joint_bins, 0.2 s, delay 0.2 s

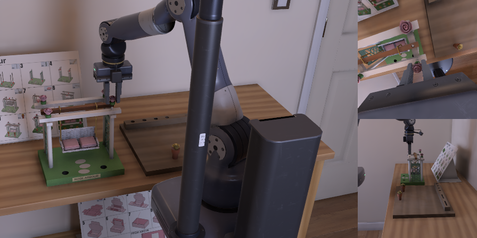R joints -25 34 81 0 65 23, 488 199 246, 0 1 -100, 2 -100 -1, 23. Torso joints 567. Base. Camera -956 584 1021, 80 -34 -49, -35 -93 8

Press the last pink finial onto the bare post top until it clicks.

128 129 129 128 126 128 2 128 128 128 128
